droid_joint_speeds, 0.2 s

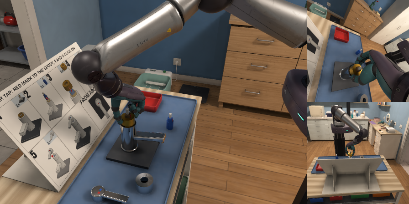R joints 10 72 47 58 120 -103 -17, 605 12 140, 0 -1 -100, -65 -76 0, 37, tips 15 19 125, 23 71 126, 6 71 125, -10 40 66, -21 39 59. Torso joints 817. Base. Camera 478 631 614, 7 -83 -56, -100 -8 0

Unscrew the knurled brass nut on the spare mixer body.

[-0.01, 0.01, 0.00, -0.01, 0.00, 0.00, 0.00, 0.77, 0.001, 0.012, -0.004, 0.000, -0.006, -0.005, 0.000, 0.000, 0.000, 0.000, 0.000, 0.000, 0.000, 0.000, 0.000, 0.000, 0.000, 0.000, 0.00]
